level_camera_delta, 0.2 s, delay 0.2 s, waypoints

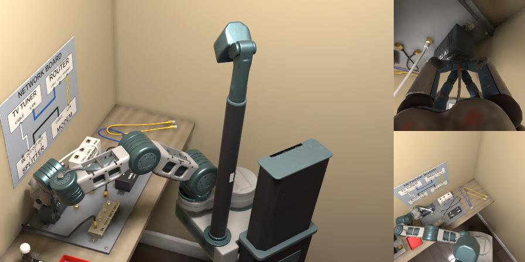R -389 1195 1192, -24 81 54, -88 -42 23, 11, tips 0 -15 157, 17 0 158, 0 15 157, -14 0 157. Base. Camera 1312, 4 61 79, 100 -7 0

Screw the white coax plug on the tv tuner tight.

R499499501500491500505t500497500i503500500m500503500r497500500 B500500500
